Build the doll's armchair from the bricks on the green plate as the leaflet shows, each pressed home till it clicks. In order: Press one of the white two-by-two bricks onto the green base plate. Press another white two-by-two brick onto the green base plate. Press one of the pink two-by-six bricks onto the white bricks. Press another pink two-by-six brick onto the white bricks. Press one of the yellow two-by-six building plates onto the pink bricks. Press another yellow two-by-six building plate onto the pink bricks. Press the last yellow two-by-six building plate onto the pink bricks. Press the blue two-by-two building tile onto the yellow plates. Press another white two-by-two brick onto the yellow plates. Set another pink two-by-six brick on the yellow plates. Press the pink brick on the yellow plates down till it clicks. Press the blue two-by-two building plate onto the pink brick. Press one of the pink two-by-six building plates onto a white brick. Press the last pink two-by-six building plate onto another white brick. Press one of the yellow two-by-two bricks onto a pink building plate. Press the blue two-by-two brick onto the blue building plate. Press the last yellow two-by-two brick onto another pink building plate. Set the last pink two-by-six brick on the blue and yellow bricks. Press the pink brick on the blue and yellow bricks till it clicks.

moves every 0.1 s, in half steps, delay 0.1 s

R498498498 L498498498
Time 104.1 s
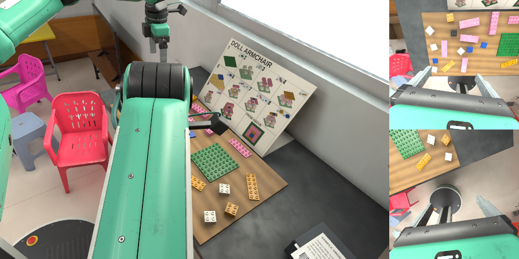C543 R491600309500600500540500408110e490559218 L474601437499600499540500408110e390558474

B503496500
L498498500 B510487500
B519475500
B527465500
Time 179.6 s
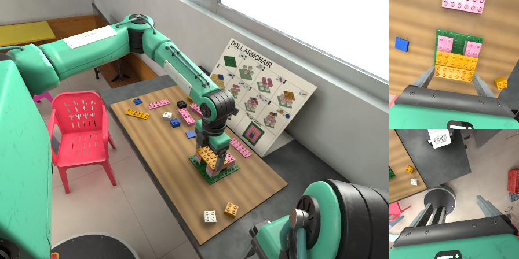C543 R533600267500600500540500408110e510569181 L521650370500600500556500417095e459579437

L496522500498500504500
L498526500
L498524500500500500500
L496522500502500494500
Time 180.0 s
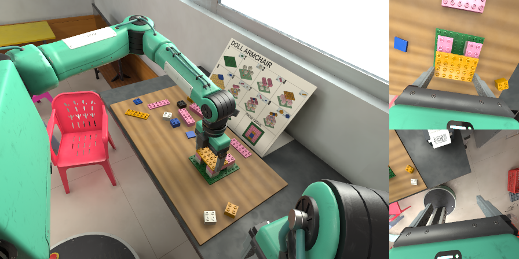C543 R533600267500600500540500408110e510569181 L521651370499600500556500417095e459580437

L496522500500500498500
hold
L496520500498500504500
hold
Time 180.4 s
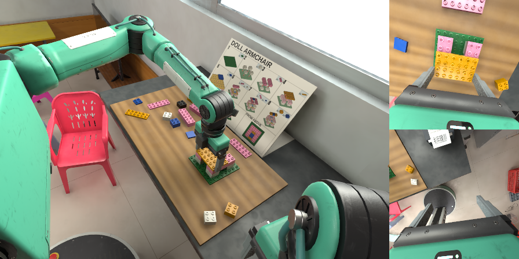C543 R533600267500600500540500408110e510569181 L521651370501600501556500417095e459580437

hold
L496510500
L496502500498500502510
L496500500498500502508
L498496500500500500500
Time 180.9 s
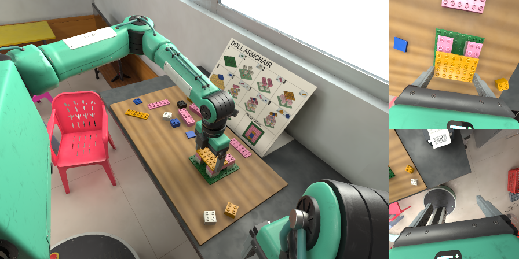C543 R534600267500600500540500408110e510569181 L521651370500600500556500417105e459580437

hold
L496492500
L496476502
L492458507500498500507e494478504
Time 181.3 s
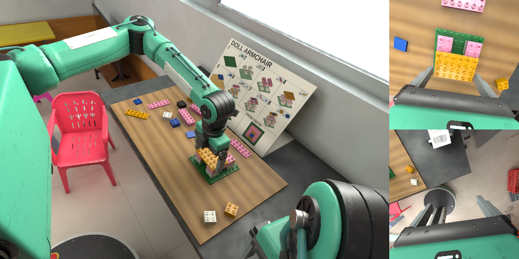C543 R533600267500600500540500408110e510569181 L521650370500600500556500417103e459580437

L472456524500490500500e474474522
L449468544500484500500e451480540
L431488562500480500500e428494556
L421500570500478500500e418504559
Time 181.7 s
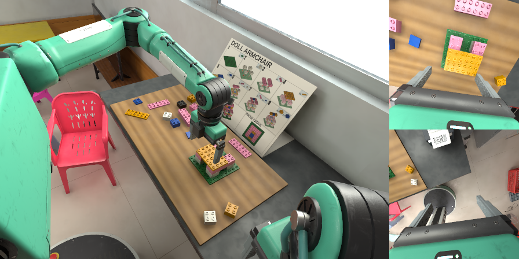C543 R533600267500600500540500408110e510568181 L515643375500600500561500421110e453575442

L416508575500478500500e406504559
L416510575500480500500
L415510573500480500500
L416508575500480500500
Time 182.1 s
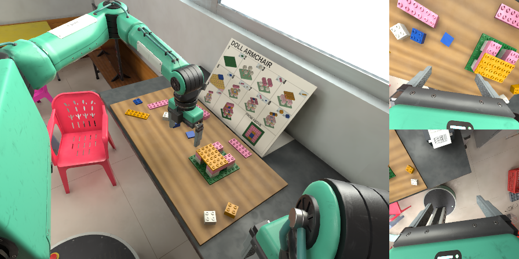C543 R533600267500600500540500408110e510568181 L498644390500600500573500432110e433575455

L416508575500480502500
L415510573498478502500e388508527
L417510573500478500500
L418508575500480500500
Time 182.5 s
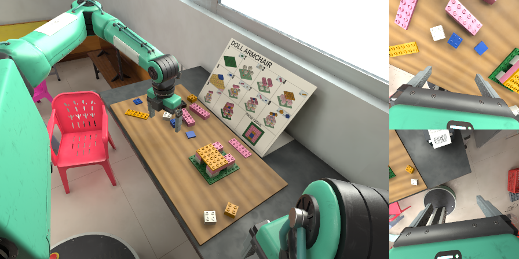C543 R533600268500600500540500408110e510568181 L480646407500600500583500444110e408578463

L416508575500480500500
L417508573500478500500
L423508566500478502500
L434510559500480502500
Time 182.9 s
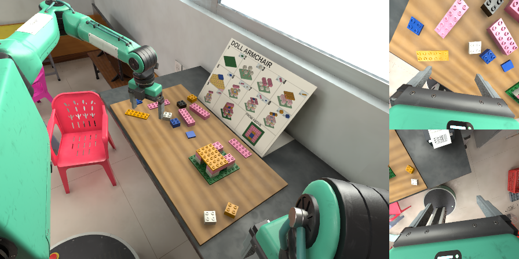C543 R533600268500600500540500408110e510568181 L462648423501600500591499458110e380582464

L451518542502480500500
L468524527502480500500
L485516511
L496506502500496500500
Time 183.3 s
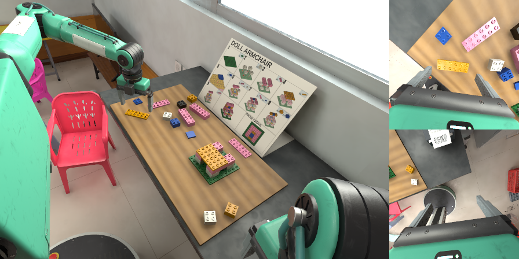C543 R533600268500600500540500408110e510568181 L451652433500600500596500473110e364585461

hold
hold
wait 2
L500498498
hold
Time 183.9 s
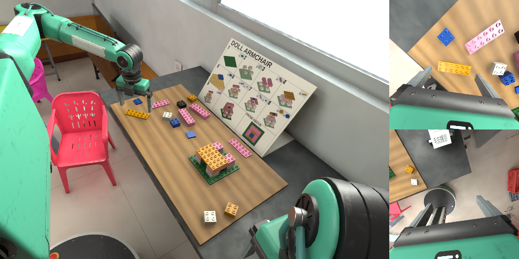C543 R533600268500600500540500408110e510568181 L451653433500600500597500475110e363585461

L500498498
hold
hold
L498516498
L498534496
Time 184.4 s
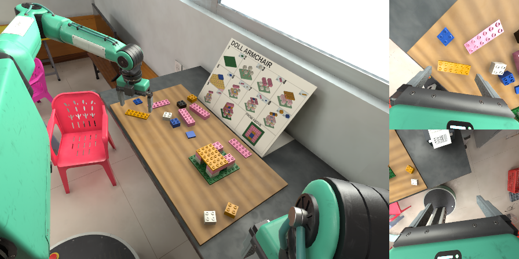C543 R533600268500600500540500408110e510568181 L451653433500600500597500475110e364585461

L498538498
L500530500
L500518500500500500500
L498508498
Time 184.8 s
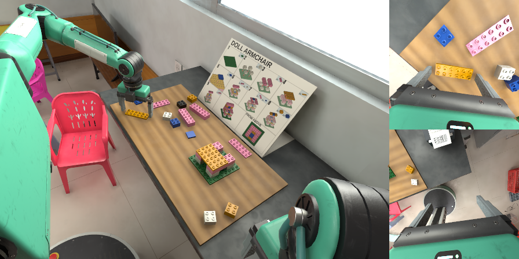C543 R533600268500600500540500408110e510568181 L451660433500600500597500475110e365586462

L498502498
hold
hold
L498498498500500500460
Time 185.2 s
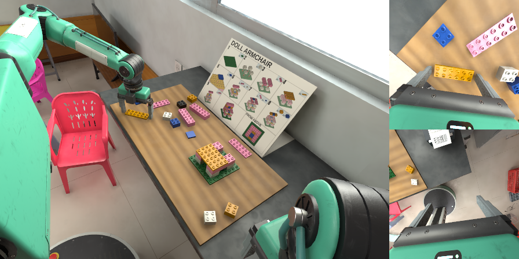C543 R533600268500600500540500408110e510568181 L451661433500600500597500475110e365586462

L498498498500500500460
L498498500500500500460
L498498500500500500490
L500488498500500500490
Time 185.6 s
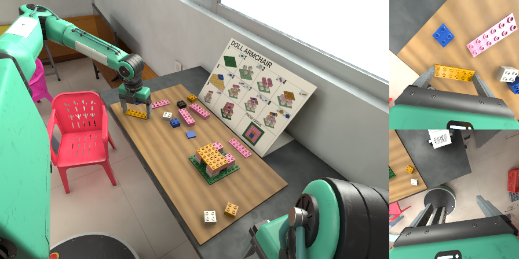C543 R533600268500600500540500408110e510568181 L451661433500600500597500475095e365586462

L500470498500500500490
L511458491500504500500
Re502502502 L530458478500512500500e541486509
L553466464500518500500e575480514
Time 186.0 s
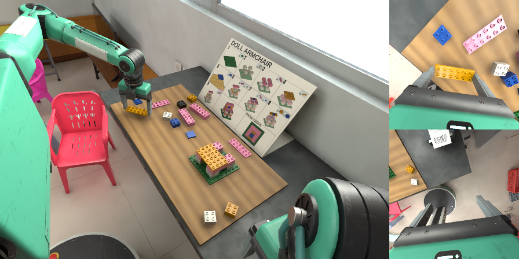C543 R533600268500600500540500408110e510568181 L453655431500600500596500472095e366585462

L574474452500518500500
L586482443500518500500
L588484441500520500500
L588484439500520500500
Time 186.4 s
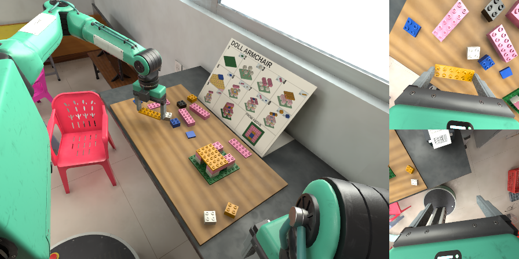C543 R534600268500600500540500408110e511568181 L470650421499600500591501459095e386581465

L589484439500518498500
L589484439500518498500e619482479
L590482441500520498500
L588482441500520498500
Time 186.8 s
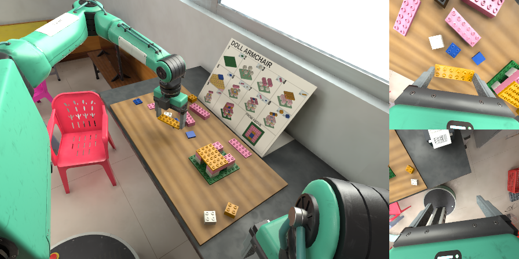C543 R533600268500600500540500408110e510568181 L490647408499600500584500446095e412578462

L588484441500518498500
L588486441500518500500
L590488441500520500500e600492448
L590488441500520498500e596494442
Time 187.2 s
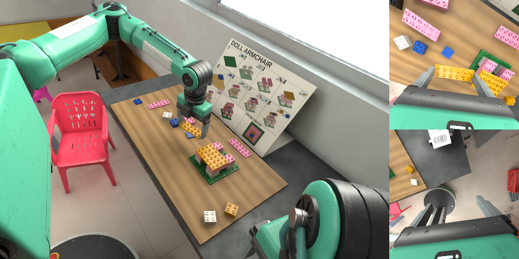C543 R533600267500600500540500408110e510568181 L509644395499600500576501435095e435576454

L590488441500518498500e589496439
L580494446500518498500
L569498455500518498500
L550506468500518498500
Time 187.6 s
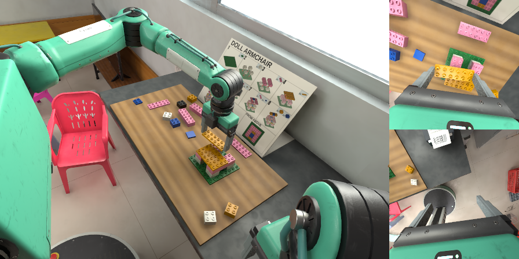C543 R534600267500600500540500408110e510568181 L528643383499600500566500425095e454575441

L531518482500520498500
L513518493500516498500
L502510500
hold
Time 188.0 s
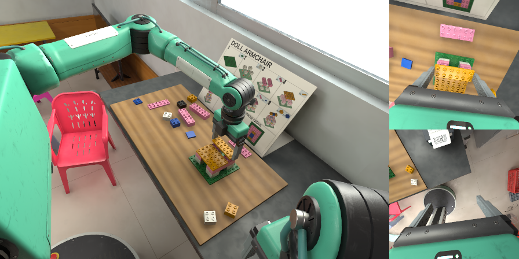C543 R534600267500600500540500408110e510568181 L535646379500600500556500417095e461578435

hold
hold
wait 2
L496498502
hold
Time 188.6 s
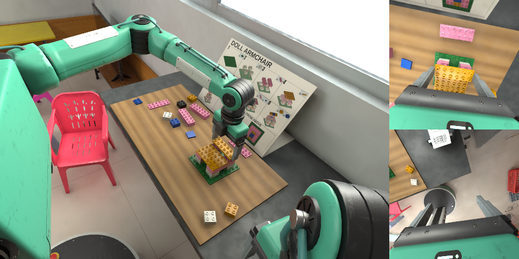C543 R533600267500600500540500408110e510568181 L535646379500600500556500417095e461578435

L496498502
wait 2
L498506502
L498516502
L498516500
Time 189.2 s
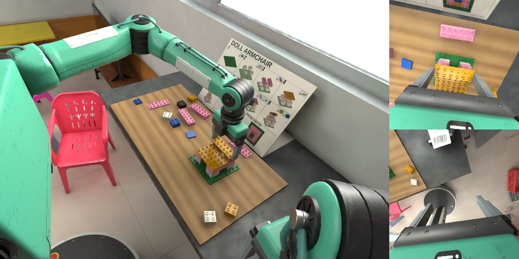C543 R533600267500600500540500408110e510568181 L534647379500600500556500417095e461579435

L496510498
L494504498
L494500498
L494500502
